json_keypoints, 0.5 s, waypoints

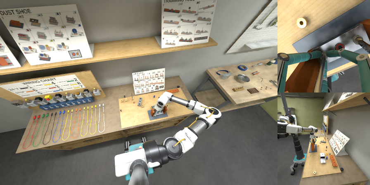R 379 -279 58, 0 10 -99, -87 -49 -5, 12, tips 0 -11 198, 11 7 198, -11 7 199. Base. Camera 49 -25 1084, 53 -11 -84, -21 -98 0
{"arm": {"points": [379.0, -291.9, 176.9, 392.8, -271.5, 58.4, 364.7, -287.2, 56.8], "thumb": [0.0, -11.4, 198.4], "index": [10.9, 6.8, 198.5], "middle": [-11.3, 7.0, 199.0]}, "base": [0.0, 0.0, 0.000]}

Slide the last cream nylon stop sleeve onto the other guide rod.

{"arm": {"points": [379.0, -292.4, 177.3, 396.1, -270.0, 58.9, 361.2, -289.6, 56.9], "thumb": [0.0, -15.9, 198.7], "index": [14.3, 9.0, 198.8], "middle": [-15.2, 9.1, 199.5]}, "base": [0.0, -0.4, 0.000]}
